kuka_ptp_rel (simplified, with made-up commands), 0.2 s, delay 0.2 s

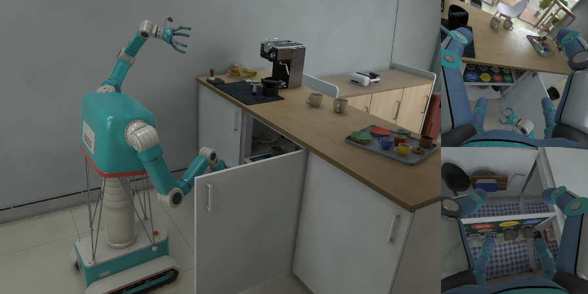R joints 22 8 -11 109 9 -79 -28, 537 -176 586, 60 19 -77, 47 70 54, 84, tips 0 -49 123, 48 0 123, 0 49 123, -48 0 123. L joints 116 73 -40 107 -99 71 30, 491 163 1240, 84 -48 -24, 10 -31 95, 120, tips 0 67 123, 66 0 123, 0 -66 123, -67 0 123. Torso joints 223. Base. Camera -471 -1693 1618, 49 76 -43, 85 -53 3

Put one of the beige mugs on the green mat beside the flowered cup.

R: PTP_REL {A1 8.00, A2 3.82, A3 -3.28, A4 -5.42, A5 5.78, A6 -1.96, A7 -2.44}
R: GRIP(84.4)
L: PTP_REL {A1 -0.05, A2 0.00, A3 -0.01, A4 -0.02, A5 -0.01, A6 -0.04, A7 -0.03}
L: GRIP(119.9)
